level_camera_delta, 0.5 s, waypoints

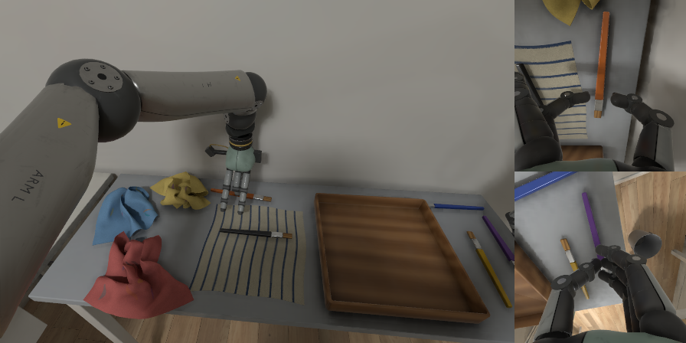R 610 485 343, -1 100 -1, 95 0 -30, 0, tips 0 -7 144, 23 2 146, 0 8 147, -23 2 146. L -44 512 523, -1 100 -3, 22 3 97, 27, tips 0 24 129, 23 -103 129, 0 -21 131, -23 -101 130. Base. Camera 551, 0 66 76, 100 0 0

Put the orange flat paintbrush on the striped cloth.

R499502492500484500500t500502500i500500500m500496499r500500500 L500500500500500500501t500500499i500500500m500499500r500498499 B500500500
